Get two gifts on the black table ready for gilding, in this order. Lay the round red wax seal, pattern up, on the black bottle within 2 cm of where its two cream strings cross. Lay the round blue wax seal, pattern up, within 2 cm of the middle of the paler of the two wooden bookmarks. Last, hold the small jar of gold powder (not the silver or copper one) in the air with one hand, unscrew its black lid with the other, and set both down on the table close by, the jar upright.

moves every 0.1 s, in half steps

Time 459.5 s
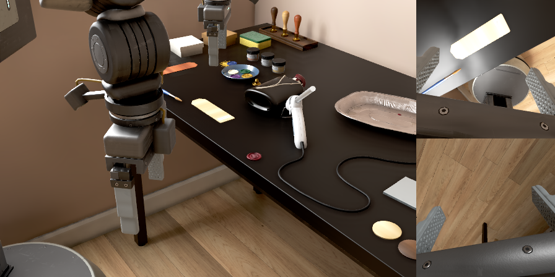C530 R476608390500600500518500598110e418522377 L503617550500600500482500402110e471530599

hold
L503494492
L507488479500500500488e500478472
L518498455e508480448
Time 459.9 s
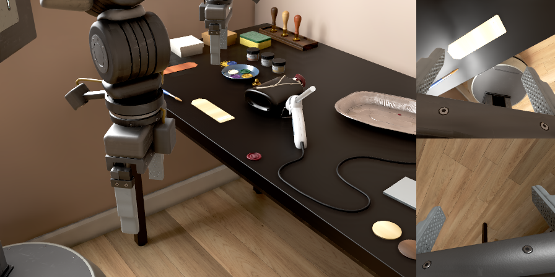C530 R476608390500600500518500598110e418523377 L504615547500600500482500402098e471528596

L526518432500500500485e518504427
L532544413e525530408
L538558404500500500483
L540564400
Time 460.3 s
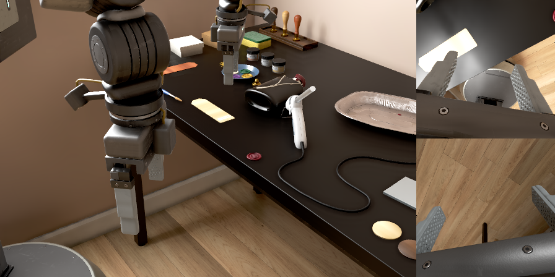C530 R476608390500600500518500598110e418522377 L511624529499600500482500402067e475532578

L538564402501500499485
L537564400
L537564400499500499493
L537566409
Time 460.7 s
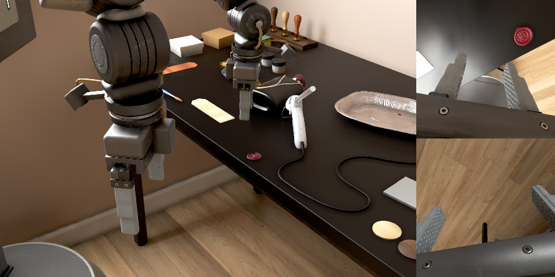C530 R476608390500600500518500598110e418522377 L518636511499600500482500402047e476546551

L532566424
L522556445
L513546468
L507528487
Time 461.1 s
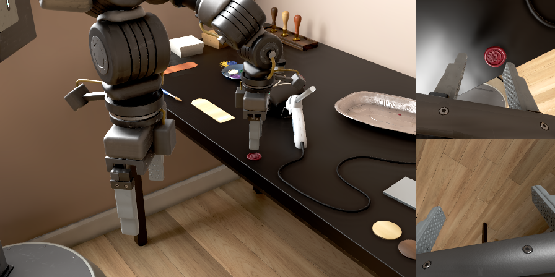C530 R476608390500600500518500598110e418522377 L522649498499600500482500402047e468562529

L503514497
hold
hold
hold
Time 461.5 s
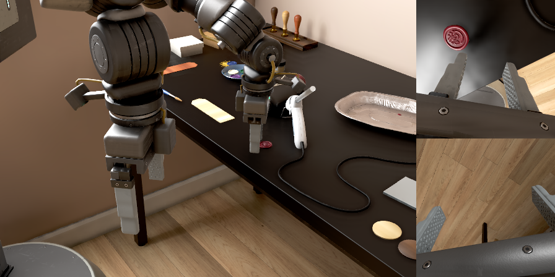C530 R476608390500600500518500598110e418522377 L523650498500600500482500402047e468564528

hold
hold
L503500503
L513502516500494497500
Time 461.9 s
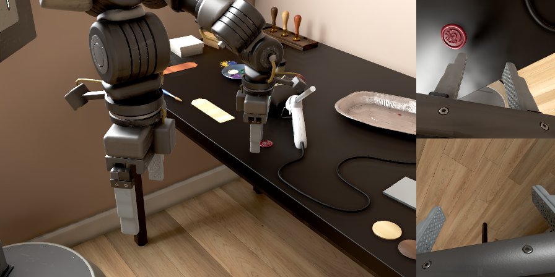C530 R476608390500600500518500598110e418522377 L523650498500600500482500402047e468564527

L522504531499488493500
L533506546499482490500
L539508554499480487500
L535508547500484489500
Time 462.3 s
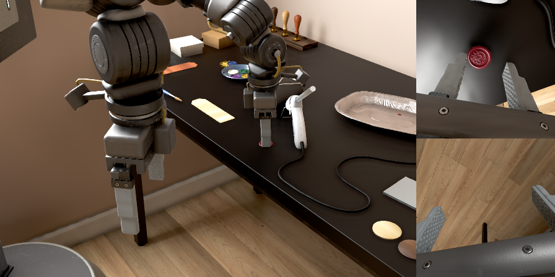C530 R476608390500600500518500598110e418522377 L530651508507600500495500400047e471564535

L526504536500488492500
L513502516500492494500
L504500507
L500498500500500500500
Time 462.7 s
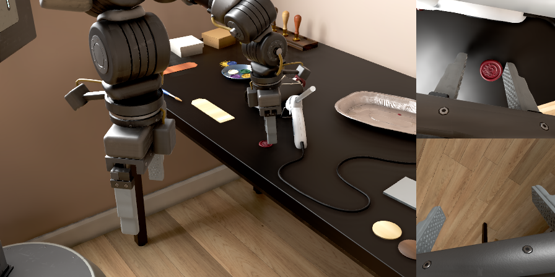C530 R476608390500600500518500598110e418522377 L533652511511599500500500400047e473564540

hold
hold
hold
L497504500
L496506501
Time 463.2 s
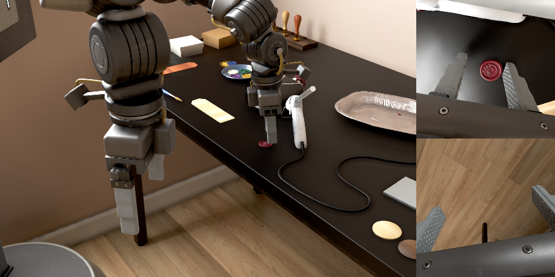C530 R476608390500600500518500598110e418522377 L532652511510599500499500400047e473564540

L496508501
L499510501
L500512500
L500510500
